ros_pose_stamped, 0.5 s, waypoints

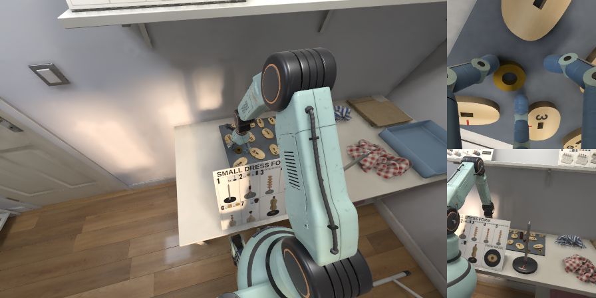R 502 -3 34, 8 -4 -100, 14 -99 5, 56, tips 0 -36 146, 31 18 146, -31 18 146. Base. Camera 42 194 725, 55 -13 -82, -22 -97 0
pose: {position: {x: 0.5019, y: -0.0032, z: 0.0339}, orientation: {x: 0.996, y: 0.073, z: 0.041, w: 0.021}}
gripper: {position: 0.0559}
thumb: {thumb_x: 0.0000, thumb_y: -0.0360, thumb_z: 0.1463}
index: {index_x: 0.0311, index_y: 0.0179, index_z: 0.1463}
middle: {middle_x: -0.0312, middle_y: 0.0178, middle_z: 0.1463}
base: {forward: 0.0000, left: 0.0000, turn_left: 0.000}

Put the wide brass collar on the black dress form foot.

pose: {position: {x: 0.5007, y: -0.0029, z: 0.0240}, orientation: {x: 0.996, y: 0.073, z: 0.041, w: 0.021}}
gripper: {position: 0.0373}
thumb: {thumb_x: 0.0000, thumb_y: -0.0272, thumb_z: 0.1462}
index: {index_x: 0.0231, index_y: 0.0136, index_z: 0.1460}
middle: {middle_x: -0.0232, middle_y: 0.0135, middle_z: 0.1457}
base: {forward: 0.0000, left: -0.0002, turn_left: 0.000}
